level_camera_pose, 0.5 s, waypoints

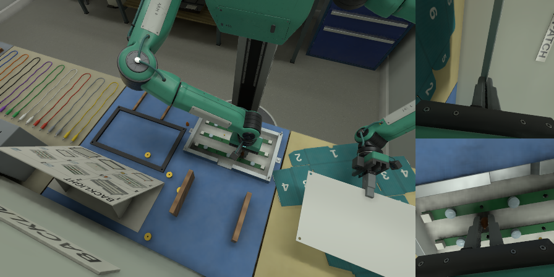R 117 772 364, 0 100 0, -92 0 38, 13. L 468 652 166, -37 0 -93, 1 -100 0, 1. Base. Camera 1549, -3 87 49, 100 3 0
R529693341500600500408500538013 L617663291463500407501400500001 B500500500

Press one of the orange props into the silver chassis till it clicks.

R529693341500600500408500538000 L617663291463499407501400500000
